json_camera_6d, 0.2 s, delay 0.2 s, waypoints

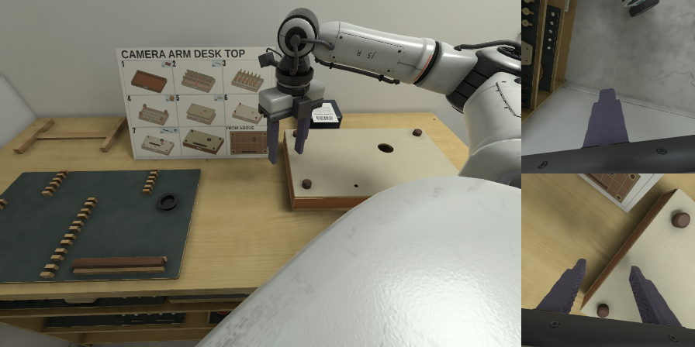R 63 -51 561, 0 69 72, 88 -35 33, 66. L -452 306 131, 0 70 72, 41 66 -63, 0. Base. Head -42 46. Camera 467, 0 -69 -72
{"right": {"position": [0.063, -0.051, 0.561], "rotation": [-0.479, -0.632, 0.609, 0.878, -0.346, 0.332], "gripper": 0.066}, "left": {"position": [-0.452, 0.306, 0.131], "rotation": [0.912, -0.293, 0.288, 0.411, 0.656, -0.633], "gripper": 0.000}, "base": [0.000, 0.000, 0.000], "head": [-0.733, 0.803]}

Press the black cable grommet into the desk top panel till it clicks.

{"right": {"position": [-0.054, -0.025, 0.535], "rotation": [-0.812, -0.421, 0.404, 0.584, -0.578, 0.570], "gripper": 0.066}, "left": {"position": [-0.451, 0.306, 0.131], "rotation": [0.912, -0.294, 0.287, 0.411, 0.656, -0.633], "gripper": 0.000}, "base": [0.000, 0.000, 0.000], "head": [-0.730, 0.803]}
